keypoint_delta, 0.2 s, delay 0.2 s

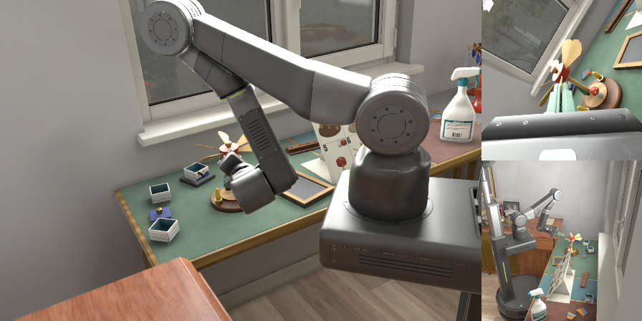R -56 472 986, -17 14 98, 66 75 1, 2. Base. Camera 645, -4 43 90, 100 9 0

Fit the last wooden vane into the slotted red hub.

R499501506502503500496497500 B500500500
